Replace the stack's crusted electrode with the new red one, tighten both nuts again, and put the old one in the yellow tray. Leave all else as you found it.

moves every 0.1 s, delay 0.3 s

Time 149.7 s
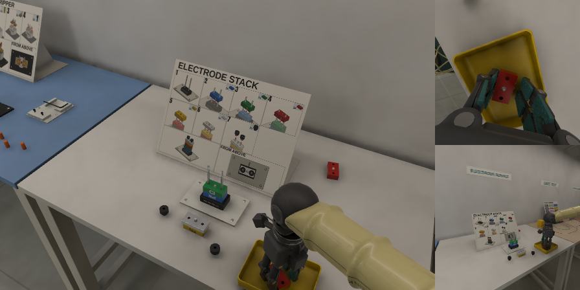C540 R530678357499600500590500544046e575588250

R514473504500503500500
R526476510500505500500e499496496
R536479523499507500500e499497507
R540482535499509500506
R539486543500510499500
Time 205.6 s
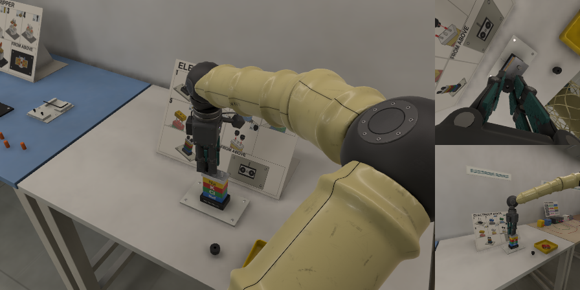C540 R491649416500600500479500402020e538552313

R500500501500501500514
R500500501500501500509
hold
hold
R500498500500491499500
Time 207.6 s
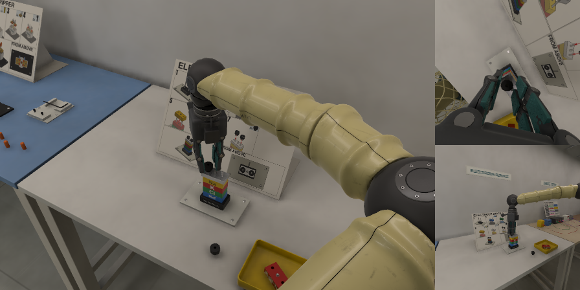C540 R491647417500600501595500531029e549571313

R499504500500459500471
R500503500500478500500
hold
hold
R500500501500511499500
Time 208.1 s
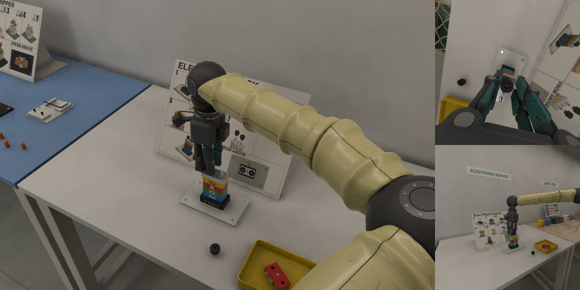C540 R491649417499600500544500590028e552579314

R500500501500531499500e498495500
R500500501500546500500
R500500501500552500500
R500500501500553500500
R500500501500553500500
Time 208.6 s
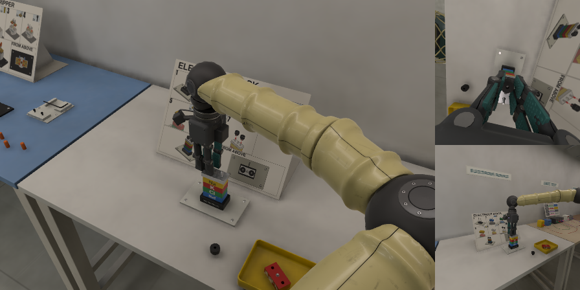C540 R491649416500600500556500583020e551578314

R500500501500553500500
R500500501500553500500
R500500501500552499500e493486500
R500500501500550499500
R500500501500547499500
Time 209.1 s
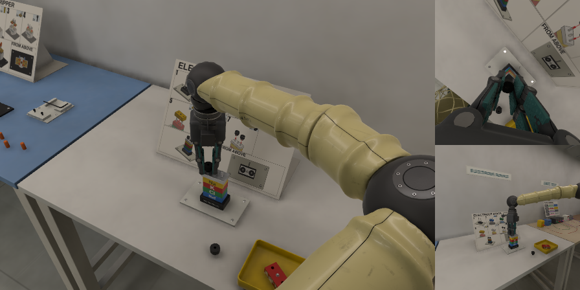C540 R491649416499600500600501491020e548570313

R500500501500542499500
R500500501500538499500
R500500501500535499500
R500500501500534500500
R500500501500535500500
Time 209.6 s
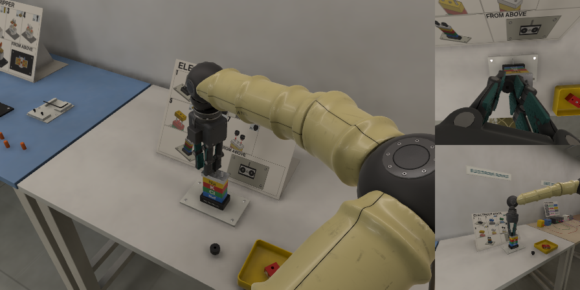C540 R491649416500600500560500420020e545563313

R500500501500535499500
R500500501500527499500
R500500501500514500500
hold
hold
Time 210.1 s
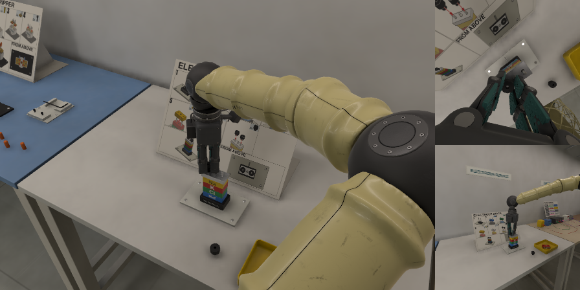C540 R491649416500600500505500400020e541556313

R500500501500503500515
R500500501500503500507
hold
hold
hold
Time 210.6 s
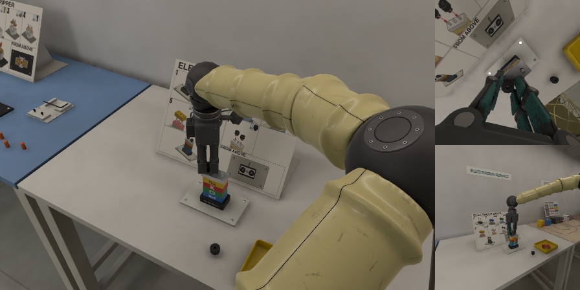C540 R491649417500600500499500400033e540555313

hold
R500494500e502501498
R500487500500499500500
R500479498500497500500
R500475494500493500500
R501481483500485500500
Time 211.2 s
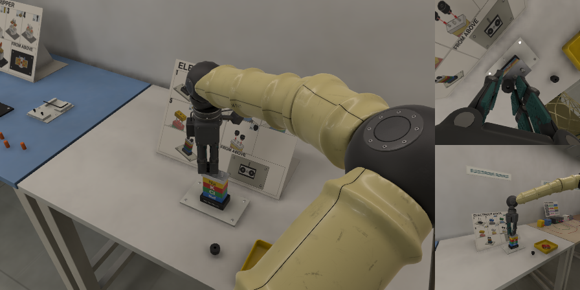C540 R491648417500600500497500400027e540555313

R503492472500477500509
R505503462500467500500
R505512457500459500500
R504518458499455500500
R504520460499453500500e527525474
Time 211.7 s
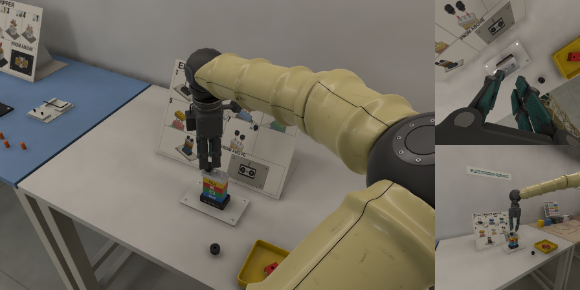C540 R491639410500600500519500402032e543552305

R504523462499453500500
R505526463499454500500
R504528464499455500500
R503531466499458500500
R502531473499466500500
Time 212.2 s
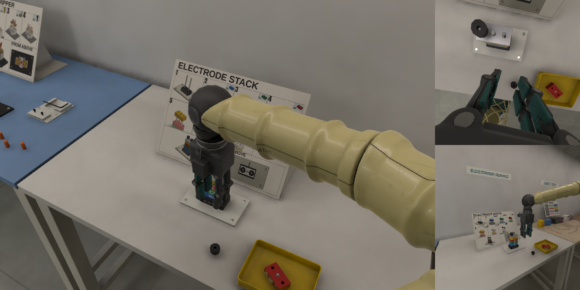C540 R493647390500600501581500442036e558563290

R502528482500476501500e511522491
R500521491500486500500
R500515496499494500500
R499507500
R499502501500500500500
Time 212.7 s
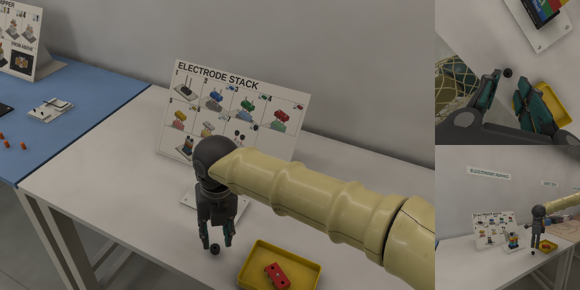C540 R495664372500600501599500515036e566575280

hold
hold
R500505500500500500503
R500511501500500500503
R500516501500500500495
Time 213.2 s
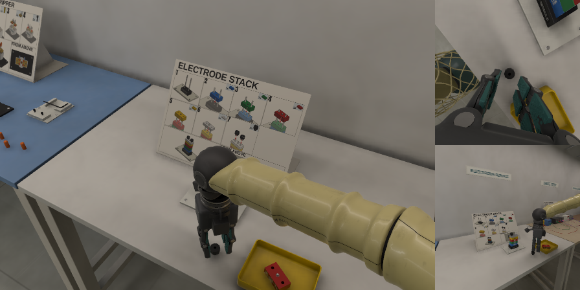C540 R495668371500600500598500521036e567577280

R500518501
R500515500
R500510500
R500505500
hold
